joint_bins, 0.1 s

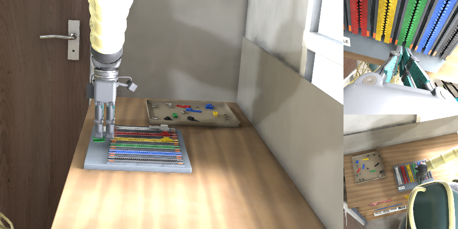R joints 57 85 79 135 53 63 -87, 374 -390 57, 1 0 -100, -55 -84 -1, 6. Torso joints 831. Base. Camera -390 -1676 509, 59 77 -26, 80 -59 6

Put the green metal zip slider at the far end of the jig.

128 127 127 127 127 127 128 0 128 128 128 128
